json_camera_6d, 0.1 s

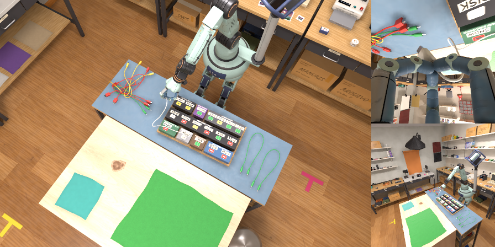R -121 -150 1647, -50 59 63, 15 77 -62, 1, tips 0 -7 130, 9 4 133, -8 4 133. Base. Camera 1626, 2 -38 -92
{"arm": {"position": [-0.121, -0.150, 1.647], "rotation": [0.851, 0.219, 0.477, 0.145, 0.774, -0.616], "gripper": 0.001, "thumb": [0.000, -0.007, 0.130], "index": [0.009, 0.004, 0.133], "middle": [-0.008, 0.004, 0.133]}, "base": [0.000, 0.000, 0.000]}

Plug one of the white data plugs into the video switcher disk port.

{"arm": {"position": [-0.110, -0.134, 1.639], "rotation": [0.874, 0.292, 0.388, 0.105, 0.666, -0.738], "gripper": 0.000, "thumb": [0.000, 0.001, 0.125], "index": [-0.005, -0.003, 0.121], "middle": [0.006, -0.004, 0.121]}, "base": [0.000, 0.000, 0.000]}
